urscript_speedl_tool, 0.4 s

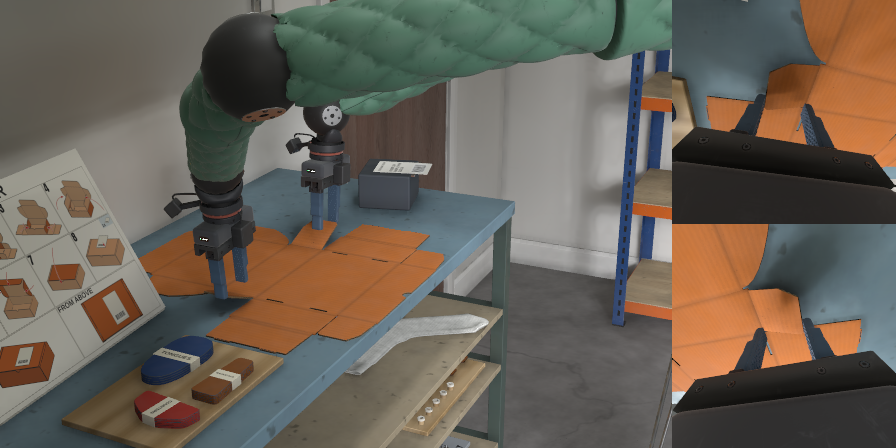R -37 677 1851, -4 100 -8, 48 9 88, 51. L -190 679 1562, 5 100 8, 47 -9 88, 51. Base. Camera 724, -1 35 94, 100 2 0

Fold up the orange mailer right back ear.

speedl(in_tool([-0.002, -0.077, -0.063, 0.16, 0.01, -0.01]), a=5) # right
rq_move(148) # right
speedl(in_tool([-0.002, 0.076, -0.067, -0.14, 0.01, -0.01]), a=5) # left
rq_move(149) # left
set_base([0.000, 0.000, 0.002])
